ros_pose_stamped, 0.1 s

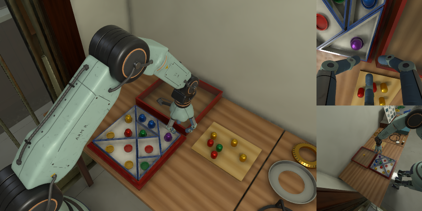R 525 -30 75, 0 0 -100, 97 -24 0, 44, tips 0 -30 147, 26 15 147, -26 15 146. Base. Camera -8 -378 920, 50 44 -75, 65 -76 -1
pose: {position: {x: 0.5245, y: -0.0298, z: 0.0753}, orientation: {x: -0.789, y: -0.615, z: 0.001, w: 0.002}}
gripper: {position: 0.0443}
thumb: {thumb_x: 0.0000, thumb_y: -0.0300, thumb_z: 0.1466}
index: {index_x: 0.0260, index_y: 0.0149, index_z: 0.1468}
middle: {middle_x: -0.0263, middle_y: 0.0153, middle_z: 0.1465}
base: {forward: 0.0000, left: 0.0000, turn_left: 0.000}

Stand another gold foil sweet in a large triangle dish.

pose: {position: {x: 0.5616, y: -0.0771, z: 0.0753}, orientation: {x: -0.820, y: -0.573, z: 0.001, w: 0.002}}
thumb: {thumb_x: 0.0000, thumb_y: -0.0305, thumb_z: 0.1468}
index: {index_x: 0.0256, index_y: 0.0151, index_z: 0.1461}
middle: {middle_x: -0.0266, middle_y: 0.0148, middle_z: 0.1466}
base: {forward: 0.0001, left: 0.0001, turn_left: 0.000}
